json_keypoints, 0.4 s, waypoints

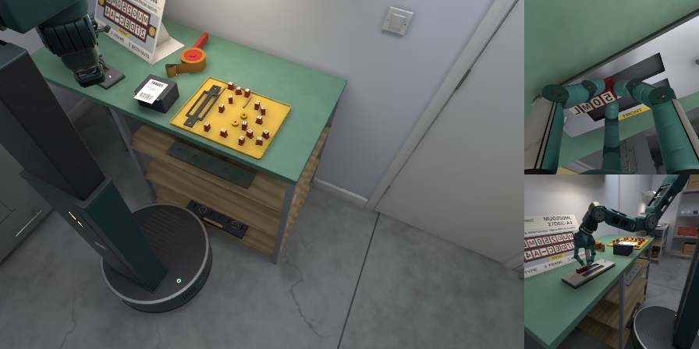R 403 421 942, -2 0 -100, -92 -39 1, 16, tips 0 -18 153, 10 6 151, -17 10 153. Base. Camera -353 -683 1836, 52 21 -82, 44 -90 5
{"arm": {"points": [405.3, 420.6, 1062.1, 420.1, 428.1, 941.9, 386.6, 414.0, 942.4], "thumb": [0.0, -18.1, 152.8], "index": [10.0, 5.8, 150.5], "middle": [-17.2, 9.9, 153.0]}, "base": [0.0, 0.0, 0.000]}

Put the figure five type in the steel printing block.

{"arm": {"points": [404.3, 421.6, 1063.6, 422.6, 430.6, 943.3, 381.9, 413.5, 944.0], "thumb": [0.0, -22.3, 152.1], "index": [14.6, 8.7, 150.5], "middle": [-20.0, 11.4, 152.3]}, "base": [0.5, 0.0, -0.001]}
